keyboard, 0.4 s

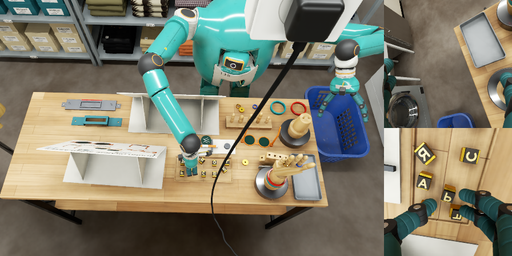R 8 1128 388, 0 100 0, 19 0 -98, 27, tips 0 -22 145, 12 21 147, -12 22 147. L 559 895 503, 16 76 -63, -82 46 35, 126, tips 0 75 145, 12 -74 147, -12 -74 147. Base. Camera 2066, 1 89 45, 100 -1 0

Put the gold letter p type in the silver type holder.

R> f6 x4 thumb 0 3 -1 index 0 -4 -1 middle 0 -3 -1
